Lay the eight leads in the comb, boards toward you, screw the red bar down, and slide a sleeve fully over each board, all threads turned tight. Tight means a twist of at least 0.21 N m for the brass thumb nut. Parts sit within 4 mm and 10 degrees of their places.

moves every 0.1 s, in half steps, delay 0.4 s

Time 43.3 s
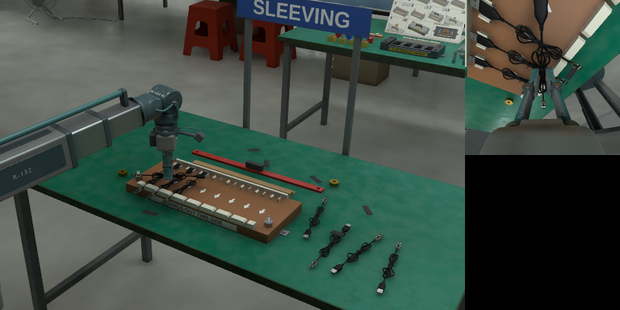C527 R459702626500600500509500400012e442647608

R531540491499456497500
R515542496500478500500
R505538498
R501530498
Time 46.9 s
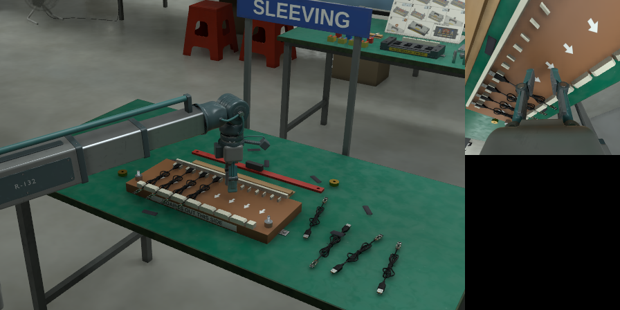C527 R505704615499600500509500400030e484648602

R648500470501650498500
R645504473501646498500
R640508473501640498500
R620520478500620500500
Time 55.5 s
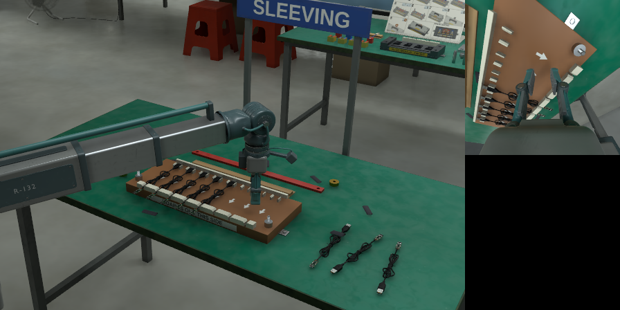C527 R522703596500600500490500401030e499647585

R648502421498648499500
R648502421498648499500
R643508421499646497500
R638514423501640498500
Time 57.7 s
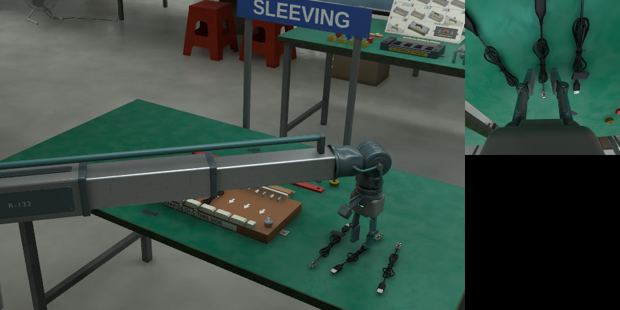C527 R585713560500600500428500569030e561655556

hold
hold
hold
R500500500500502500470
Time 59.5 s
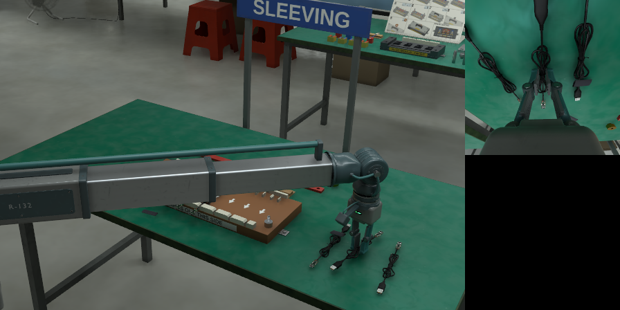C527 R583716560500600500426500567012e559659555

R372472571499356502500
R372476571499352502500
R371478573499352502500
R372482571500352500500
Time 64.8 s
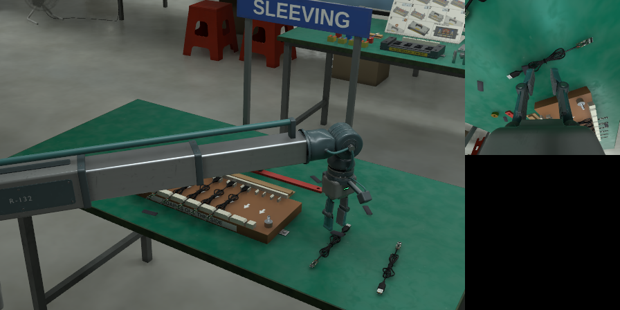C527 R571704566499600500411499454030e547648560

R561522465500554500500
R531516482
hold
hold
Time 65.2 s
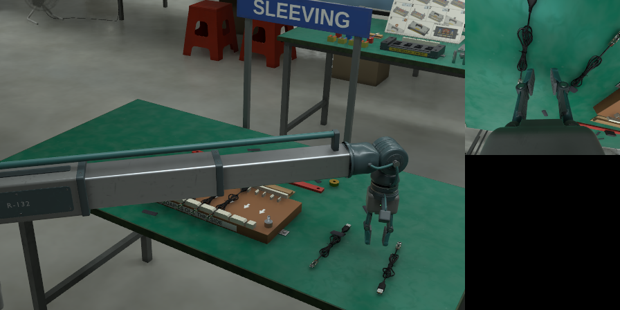C527 R595707553500600500402500521030e570651549

hold
R500500500
hold
hold
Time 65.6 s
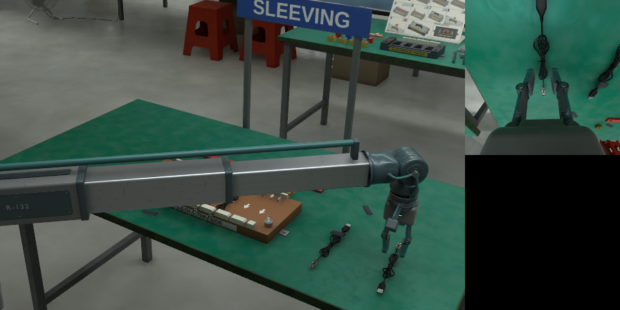C527 R602710548500600501410499543030e578654545

R497506496
R495516493
R492532489
R490546488
R493546492
R495538496
R499524497
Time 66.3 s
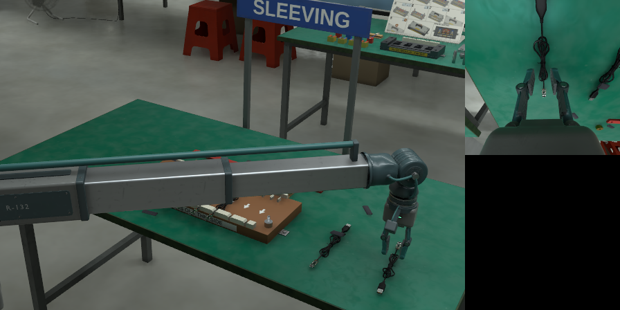C527 R602711548500600500410500543030e577654544

hold
hold
R500500500
hold
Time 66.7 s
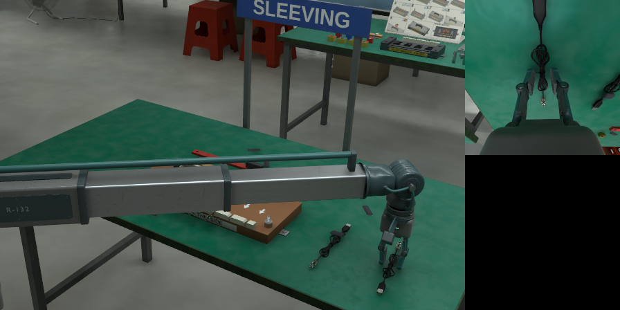C527 R601718547500600501410500543030e576660543

hold
R500500500498502499470
hold
hold
R500500500500500500500
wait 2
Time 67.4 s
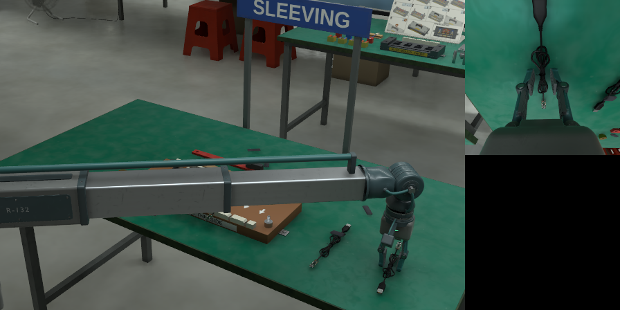C527 R601719546500600500410500543030e576662543

hold
hold
R500494500
R500486500
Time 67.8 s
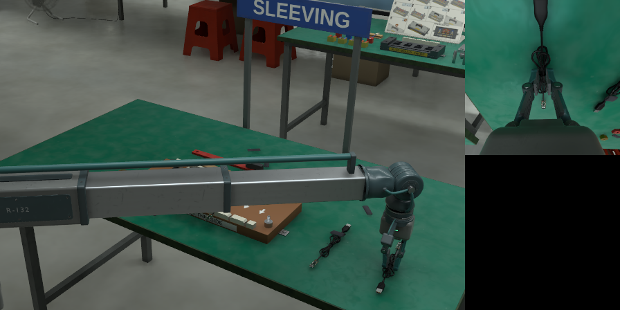C527 R601719546500600500410500544013e576662543

R494466504500494500500
R481444511500484500500
R459428525500460500500
R430426544500434500500
R402436559500406500500
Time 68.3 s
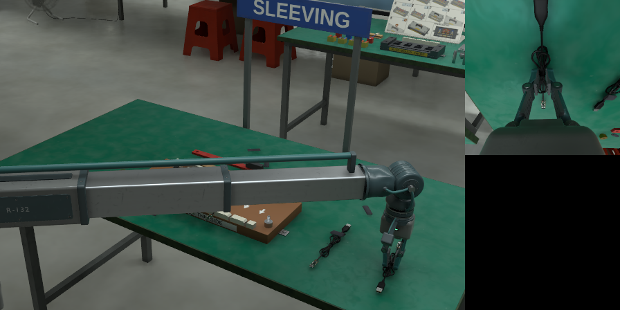C527 R601718546500600500410500544013e576661543

R378450572500386500500
R367466577500372500500
R362478582500366500500
R359490583499364502500
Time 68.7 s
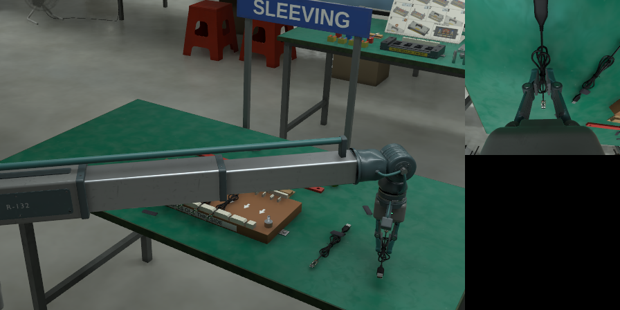C527 R594707551500600500402500522013e571652546

R359498583499364502500
R358500582499364502500
R359500583500364500500
R359500584500362500500
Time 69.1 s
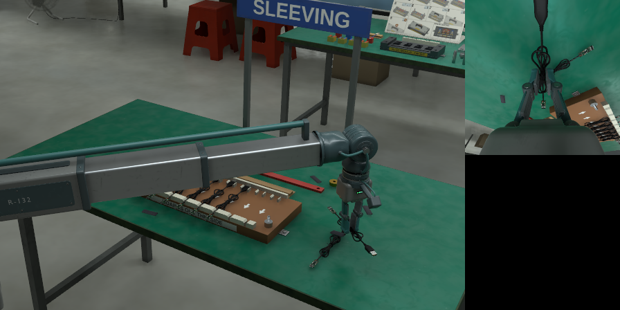C527 R574702563501600500410501456013e552646556

R359500583500362500500
R359500583499362502500
R359500583499364502500
R363504580499368502500
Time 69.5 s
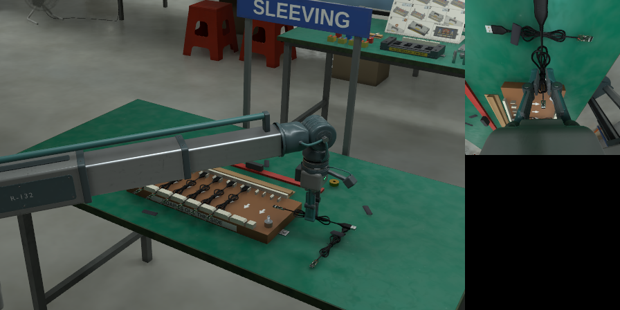C527 R551702575500600500463500407013e530646567

R370510574500376500500
R391518564502394501500
R418528549502420501500
R448534533501448503500
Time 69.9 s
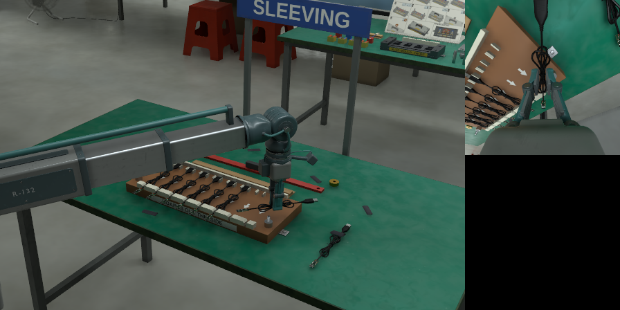C527 R529702588500600499536499407013e509646578

R472540515499472502500
R488540505
R496534503500496500500
R500524500
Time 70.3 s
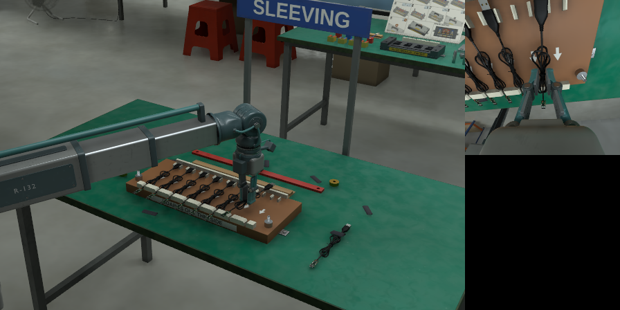C527 R512705598500600500580500440013e491649586

hold
hold
hold
hold
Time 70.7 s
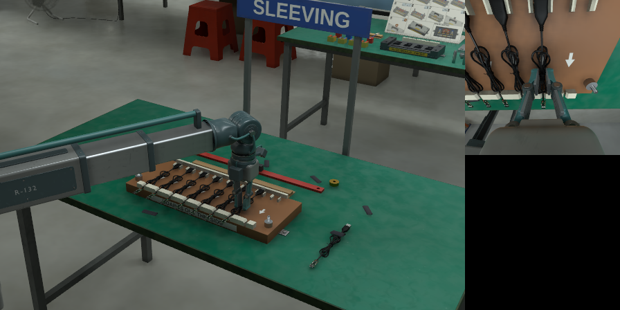C527 R510711600500600500585500447013e488654588

hold
hold
hold
R500502500500500500517
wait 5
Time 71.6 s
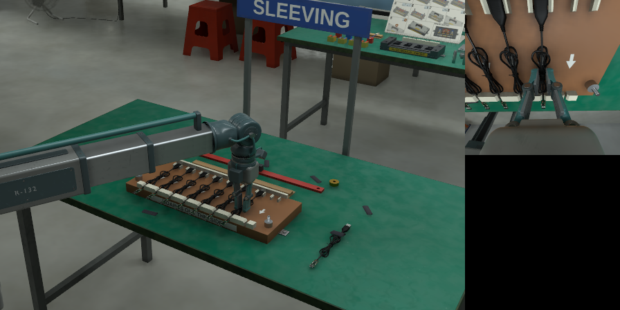C527 R510711600500600500585500447013e488655588

R500492500
R500476500
R506468496
R516468490
R539478475
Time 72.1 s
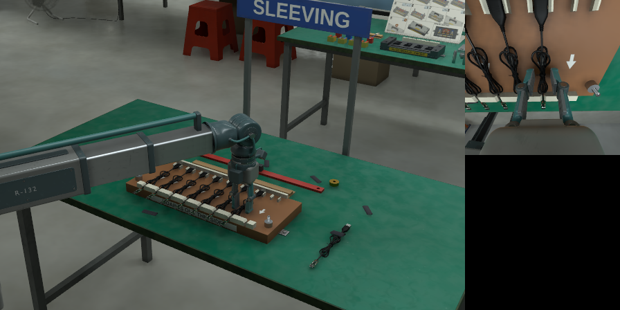C527 R510712600500600500585500447030e488655588

R568486457
R594494439500502500500
R617500426
R630506417500504500500
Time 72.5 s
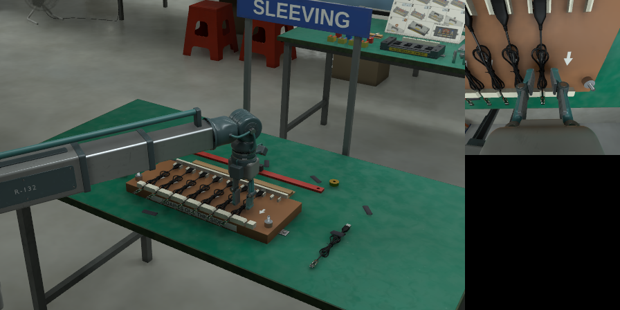C527 R511708599500600500585500447030e489652588

R636510413
R640512410
R640512410498502499500
R633512414
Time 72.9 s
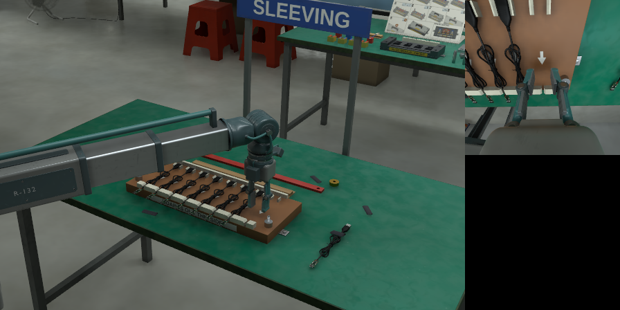C527 R523706591500600500584500446030e501650581

R625514418498502499500
R604512433501502498500
R578510449
R549506468
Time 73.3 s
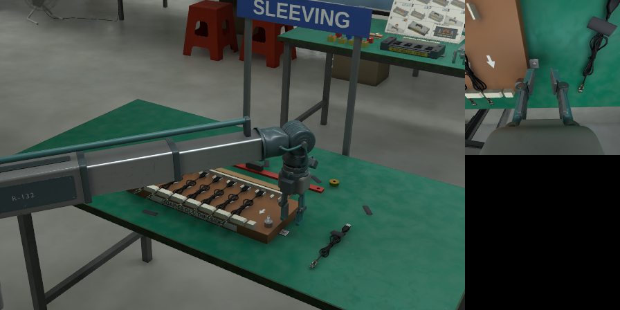C527 R545708578499600500584501445030e521652570

hold
hold
hold
hold
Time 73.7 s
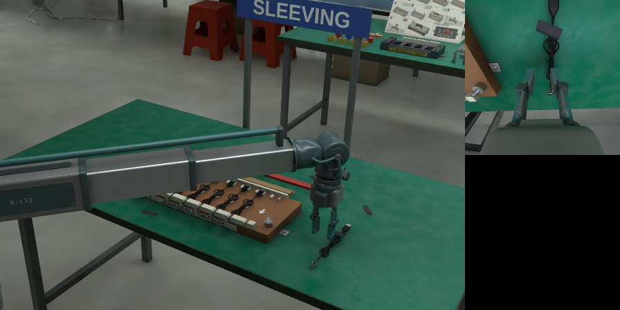C527 R563710566500600500583500444030e538653560

hold
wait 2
R503506504
R505516509
R505534512
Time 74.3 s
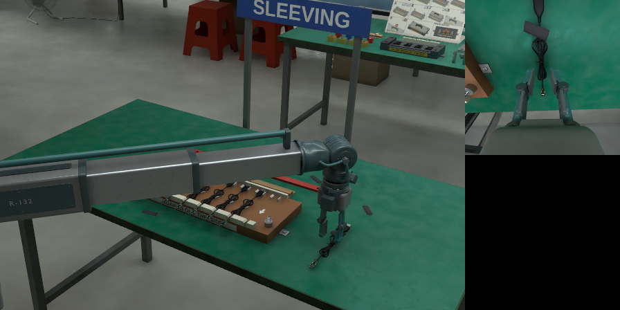C527 R566710564500600500583500444030e541654558

R505546512
R503546508
R503536504
R500522500
R500510500
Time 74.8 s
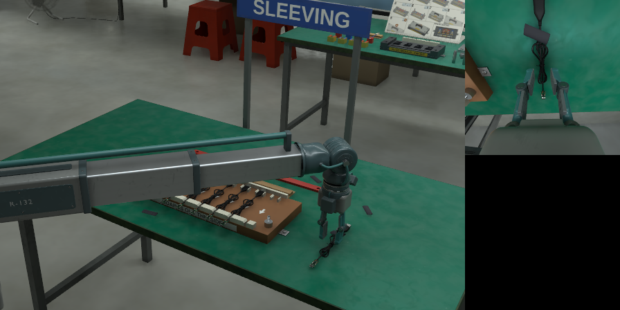C527 R566713565500600500583500444030e542656559

R500504500
hold
hold
R500500500500500500470
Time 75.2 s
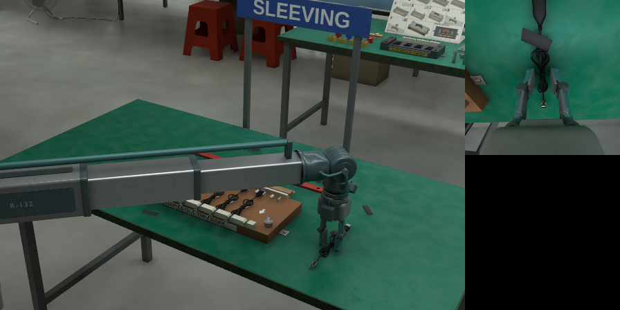C527 R567719566500600500583500444030e542661560

hold
hold
hold
hold
hold
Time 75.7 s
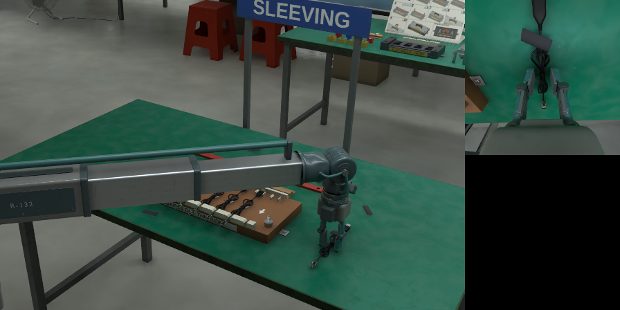C527 R566719566500600500583500444029e542662560

R500496500
R500488500
R507484495
R516484486
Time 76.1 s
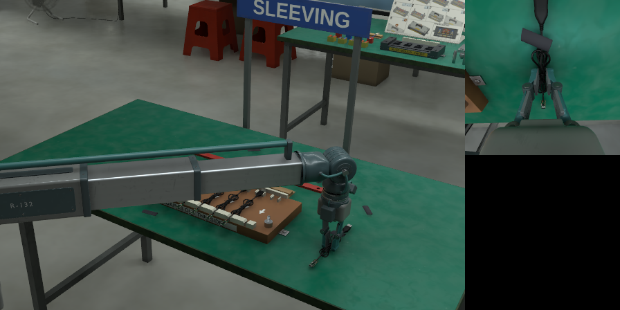C527 R566719566500600500583500444013e542662560

R525490477
R529494472
R529496472
R526496475
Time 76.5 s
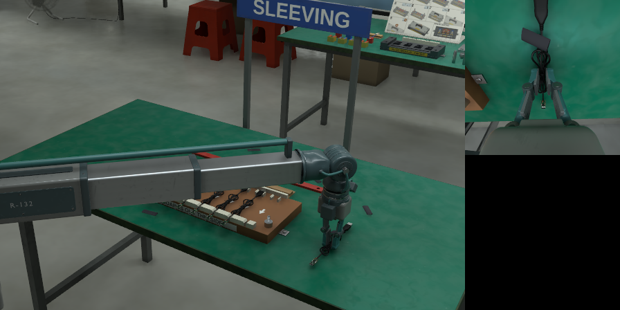C527 R567717566500600500583500444012e542660560

R520490481
R512478488
R498456499
R481428511
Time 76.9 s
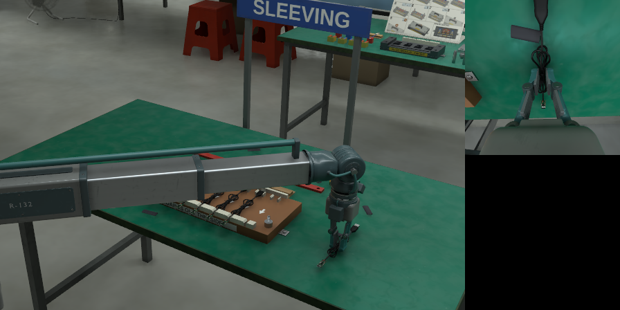C527 R571716562500600500583500444012e546659557

R452416530
R416424553
R385448571500498500500
R362472586
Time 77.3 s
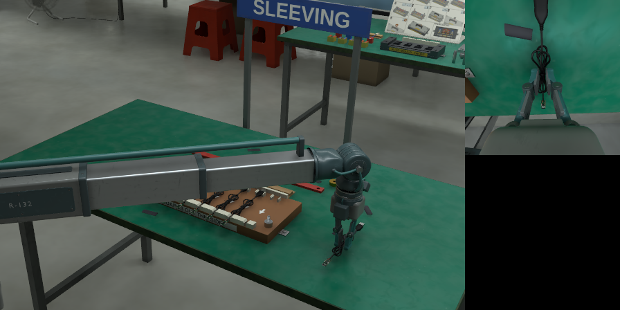C527 R573712560500600500583500444012e549657555

R351488594499496502500
R346496596
R349502595
R354508589500498500500
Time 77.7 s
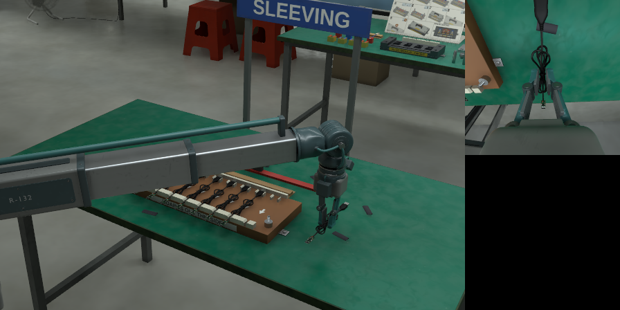C527 R560701568500600500583500444012e538646560

R375520577
R404536560
R439546539502498501500
R468550520
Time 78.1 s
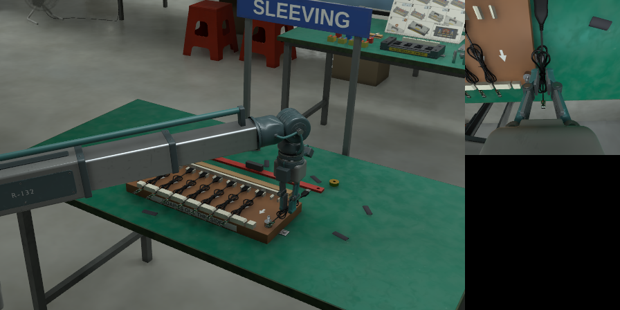C527 R536700583500600500584500446012e516645573

R487544509
R496534503
R500524500
hold
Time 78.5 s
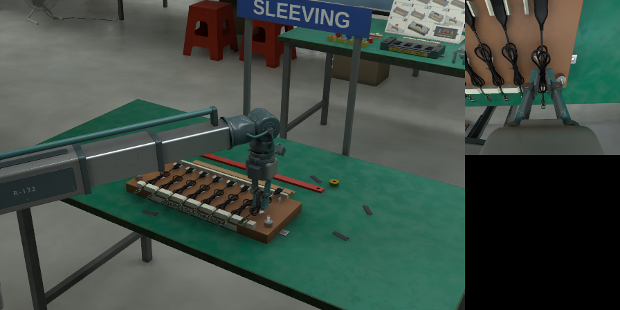C527 R521706592500600500584499446012e499649582

hold
hold
hold
hold
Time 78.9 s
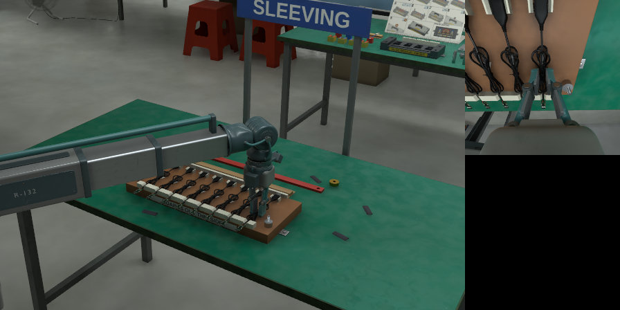C527 R520711593500600500585500447012e498654582

hold
hold
R500500500500500500510
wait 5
R500492500
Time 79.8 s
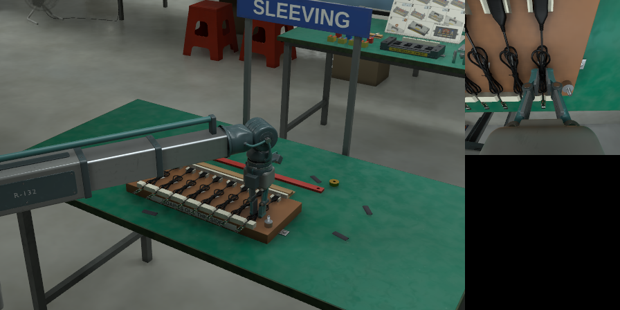C527 R520711593500600500585500447013e498655582

R500474500
R500464509
R501466525
R501476558
R501484598
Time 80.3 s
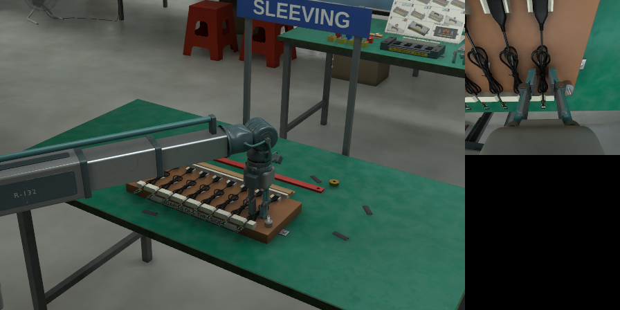C527 R520711593500600500585500447023e498655582

R502490637
R501496665
R502502679
R501506685
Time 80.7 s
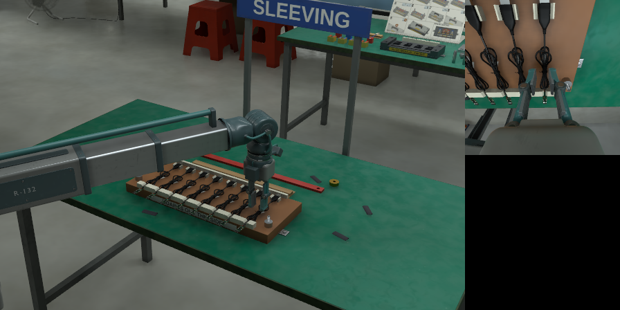C527 R521706596500600500585500447023e498651585

R501508685
R503510686
R502510682
R502510674500502500500
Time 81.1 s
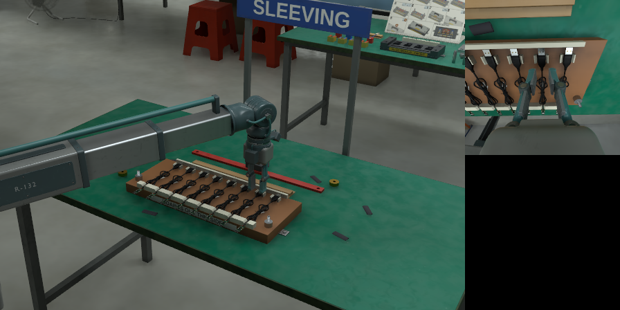C527 R521705619500600500585500447023e499650606

R501508652
R501506616
R500504573
R499502538
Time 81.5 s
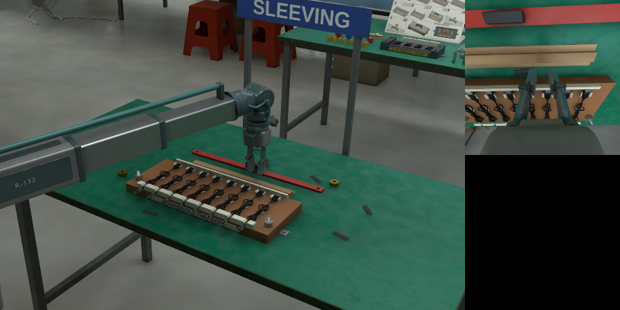C527 R521707648500600500585500447023e501651633

hold
hold
hold
hold
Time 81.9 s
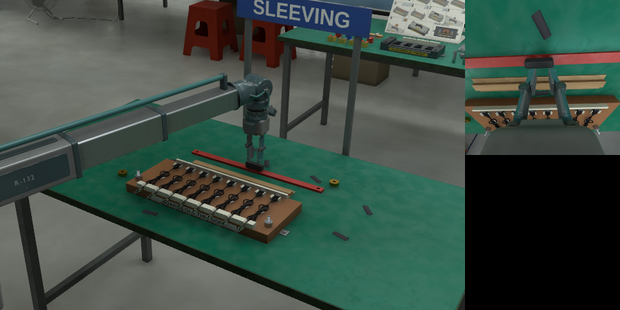C527 R521708668500600499584500446023e502652652

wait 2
R500500500500500500540
R500500500500500500540
R500500500500500500540
R500500500500500500540
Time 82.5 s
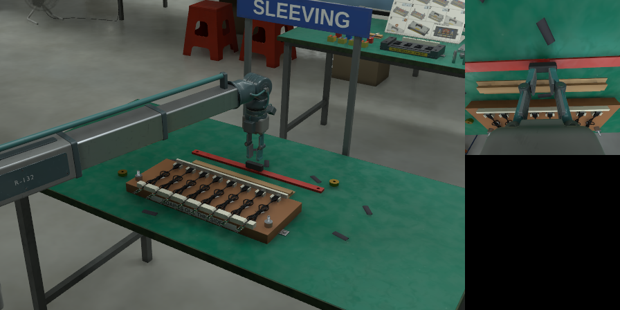C527 R521708670500600500584500446023e502652654

R500500500500500500530
hold
hold
hold
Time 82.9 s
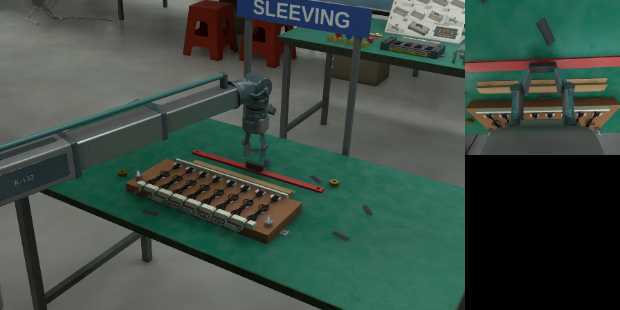C527 R521708670500600500584500446051e502652654

R500504500
R500512500
R500520500
R498524499
R498530499
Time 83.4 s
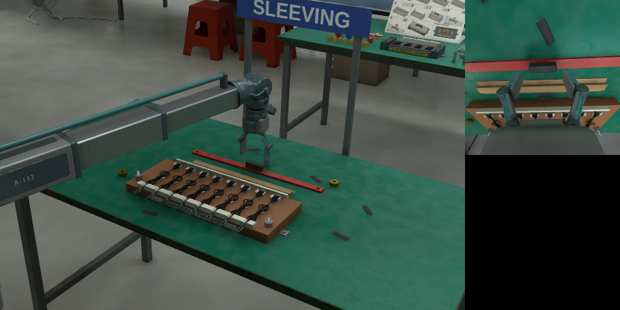C527 R521708670500600500584500446074e502652654

R498536499
R500538500
R500534500
R500524500
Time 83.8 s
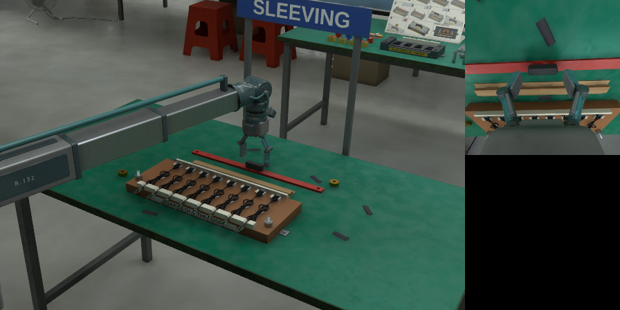C527 R521711670500600500584500446074e502654654

R500514500
hold
hold
hold
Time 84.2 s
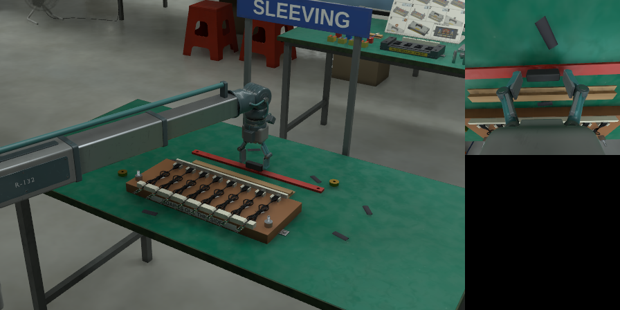C527 R521716670500600500584500446074e502659654

hold
R500500500500500500471
hold
hold
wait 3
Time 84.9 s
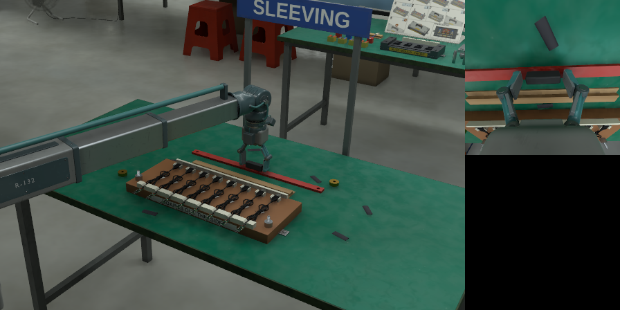C527 R521717670500600500584500446074e502660654

hold
hold
R500496500
R500486500
